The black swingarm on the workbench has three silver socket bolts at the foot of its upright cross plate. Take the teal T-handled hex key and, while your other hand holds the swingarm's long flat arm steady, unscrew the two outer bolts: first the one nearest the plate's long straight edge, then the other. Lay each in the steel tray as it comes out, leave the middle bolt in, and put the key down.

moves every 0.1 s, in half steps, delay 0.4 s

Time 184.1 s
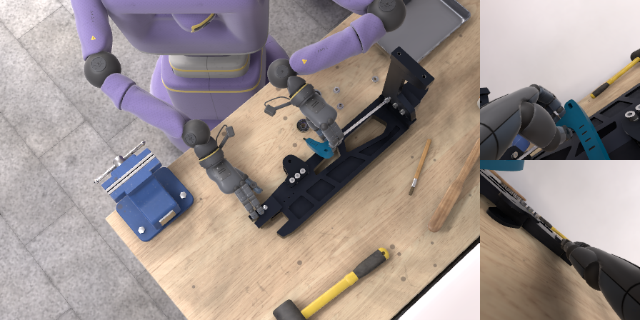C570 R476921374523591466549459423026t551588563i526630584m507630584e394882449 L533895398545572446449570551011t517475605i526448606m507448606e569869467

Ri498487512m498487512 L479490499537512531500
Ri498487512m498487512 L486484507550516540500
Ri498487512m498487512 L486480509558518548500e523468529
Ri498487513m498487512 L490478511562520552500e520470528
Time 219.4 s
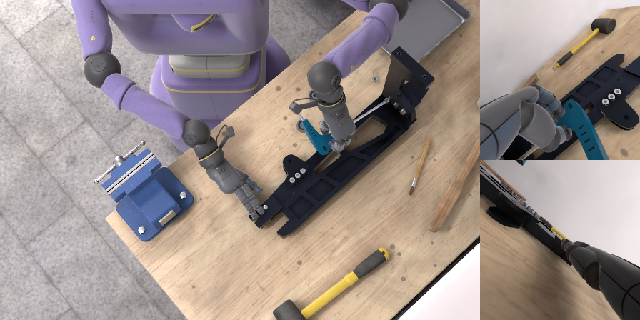C570 R476921374523591466549459423026t551588563i526630584m507630584e394882449 L532891399486598514440481578011t517475605i526448606m507448606e571862471

Ri497487513m497487513 L500504504494500492500
Ri497487513m497487512 L498514505484500481500
Ri497487512m497487512 L499516507468498471500
Ri497487512m497488512 L501510506452492461500
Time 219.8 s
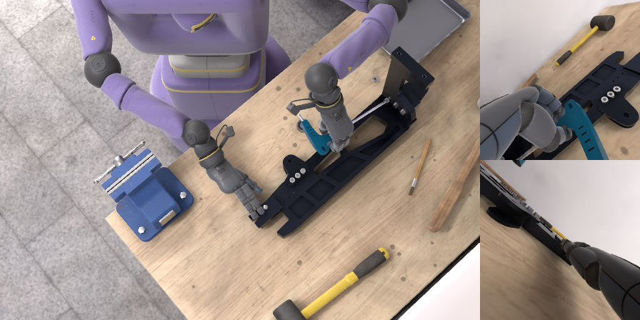C570 R476921374523591466549459423026t551588563i526630584m507630584e394882449 L532891399486598514440481578011t517475605i526448606m507448606e571862470

Ri497487512m497487512 L503506505441490455500
Ri497487513m497487512 L504506503437490450500
Ri497487513m497487512 L502508504437490452500e490522485
Ri497487513m497487512 L502508504443490454500e485522478
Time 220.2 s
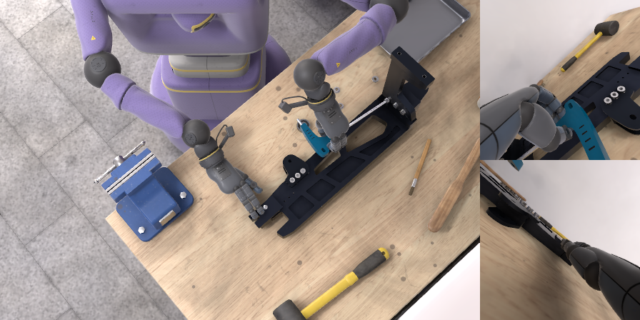C570 R476921374523591466549459423026t551588563i526630585m507630585e394882449 L532894399506599492438510577011t518475605i526448606m507448606e572864472

Ri497487513m497487512 L499504503452494461500e483522477
Ri497487513m497487512 L498504505464496471500
Ri497487513m497487512 L492502502482498484500
Ri497487513m497487512 L485498492501498497500t503464481
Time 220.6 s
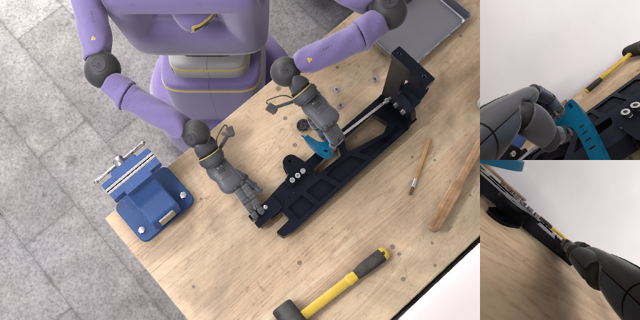C570 R476921374523591466549459423026t551588563i526630584m507630584e394882449 L533895398539579452445562557011t518475605i526448606m507448606e570869469

Ri497487513m497487512 L480494490518502514500
Ri497487513m497487512 L478492495533508527500
Ri497487513m497487513 L484486503546514536500
Ri497487513m497487513 L486482509555518545500e522470527
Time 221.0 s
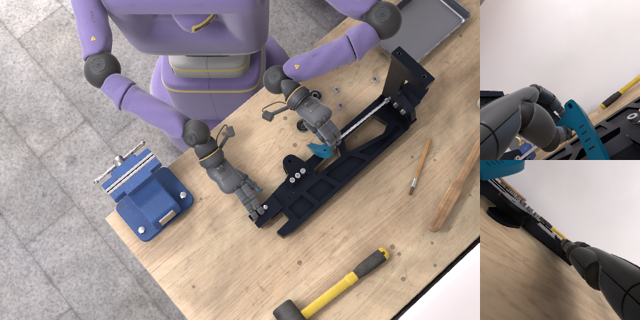C570 R477921374523591466549459423026t551588563i526630584m507630584e394882449 L532896398550565443453576545011t517475605i526448606m507448606e567871465

Ri497487513m497487513 L488478512560520551500e519470526
Ri497487513m497487512 L492476511562522552500e515474522
Ri497487513m497487512 L495476509562522552500
Ri497487513m497487512 L500476509548516546500
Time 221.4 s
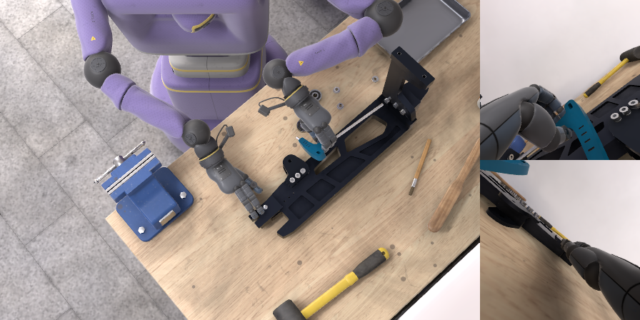C570 R476921374523591466549459423026t551588563i526630585m507630585e394882449 L527894398521593469442538572011t517475605i526448606m507448606e569867468

Ri497487512m497487512 L506480508532510534500
Ri497487512m497487512 L515476504512502525500
Ri497487512m497487512 L524468500497492521500
Ri497487512m497487512 L529466500489488519500
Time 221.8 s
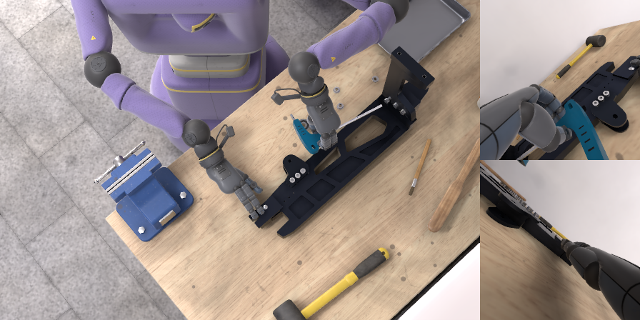C570 R477921374523591466549459423026t551588563i526630585m507630585e394882449 L526889401486599507449486585011t517475605i526448606m507448606e572863472

Ri497487512m497488512 L526470499490490516500
Ri497487513m497487512 L516482501494494510500
Ri497487513m497487512 L507492501
Ri497487513m497487512 L502496504
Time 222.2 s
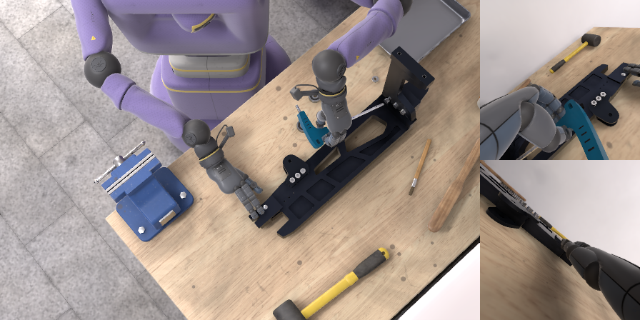C570 R477921374523591466549459423026t551588563i526629585m507629585e394882449 L530884401472596505448480583011t517475605i526448606m507448606e575863476

Ri497487513m497487513 L500496504
Ri497487513m497487513 L501492506
Ri497487513m497487513 L501490506
Ri497487513m497487513 L501490506
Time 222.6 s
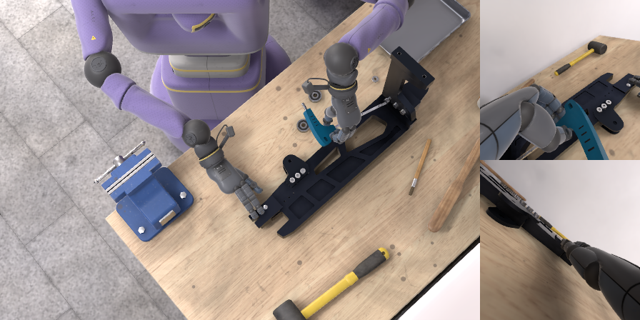C570 R477921374523591466549459423026t551588563i526630584m507630584e394882449 L533882401467594502447480582011t517475605i526448606m507448606e576863479

Ri497487513m497487513 L500490504
Ri497487513m497487513 L498496501502500499500
Ri497487512m497488512 L496504497505498496500
Ri497488512m497488512 L496516491508496489500
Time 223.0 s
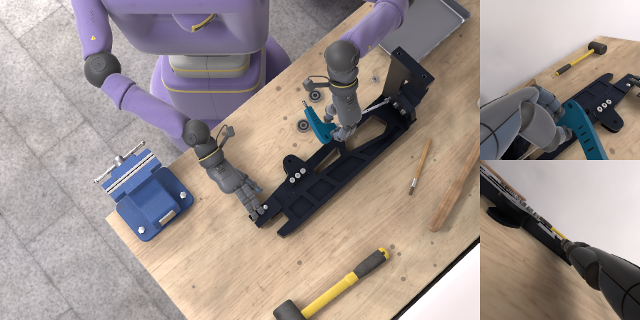C570 R476921374523591466549459423026t551588563i526630585m507630585e394882449 L533880402467594502447480582011t517475605i526448606m507448606e576863479

Ri497488512m497488512 L496526486512494483500
Ri497487512m497488512 L498532486514492482500
Ri497488512m497488512 L499534489513492485500
Ri497488512m497488512 L496532497510498484500
